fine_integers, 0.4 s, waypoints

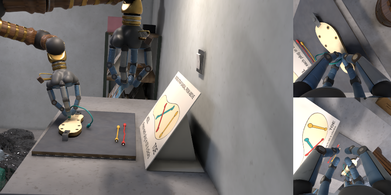R 885 -210 271, 0 0 -100, -97 26 0, 30, tips 0 -25 179, 25 0 179, 0 25 179, -25 0 179. L 642 69 73, 26 -27 -93, -96 -18 -22, 4, tips 0 10 180, 12 -1 180, 0 -14 180, -12 0 180. Camera 886 -1251 468, 6 97 -23, 100 -4 7
88528,-20972,27129,-19102,24903,-9,2998,0,-2504,17889,2484,-2,17889,46,2453,17866,-2460,-9,17906,64245,6850,7256,23076,-19918,5940,448,0,1030,18021,1224,-88,18048,-31,-1378,18015,-1191,34,17993

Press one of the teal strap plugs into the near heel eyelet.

88534,-20965,27120,-19106,24903,-5,2984,0,-2449,17836,2461,-29,17832,46,2462,17863,-2494,-49,17865,64267,6789,6784,23492,-20281,3435,0,0,77,17469,-76,9,17297,-31,-130,17365,-31,31,17337
